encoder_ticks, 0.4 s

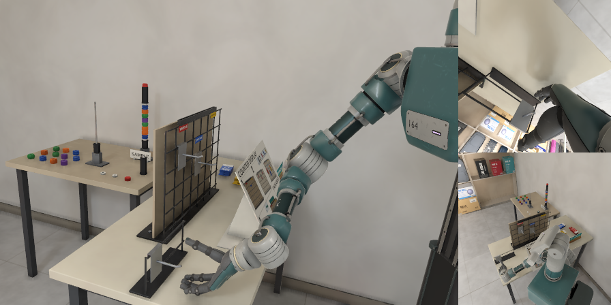R joints 36 14 -78 73 -15 -77 -78, 591 -74 99, 90 -43 1, 0 -1 -100, 95, tips 15 -8 124, 21 102 125, 4 102 125, -13 103 121, -28 101 104. Torso joints 841. Base. Camera 621 687 623, -14 -95 -29, -99 12 7
2459,2212,1161,2876,1876,1172,1157,95,15,-8,124,21,102,125,4,102,125,-13,103,121,-28,101,104,841,0,0,2048

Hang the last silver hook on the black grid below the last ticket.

2467,2209,1165,2853,1884,1194,1153,95,15,-8,125,21,102,125,4,102,125,-13,103,121,-27,102,104,841,0,0,2048
